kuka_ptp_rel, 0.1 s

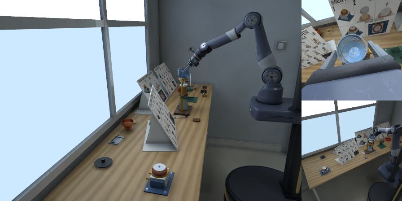R joints 15 28 87 33 28 133, 635 -92 1105, 68 8 -73, 13 -99 1, 98. Torso joints 545. Base. Camera 384 1560 1420, 29 -91 -31, -96 -29 -4

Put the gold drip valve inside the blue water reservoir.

PTP_REL {A1 0.74, A2 -1.53, A3 0.06, A4 -0.62, A5 1.61, A6 0.40}
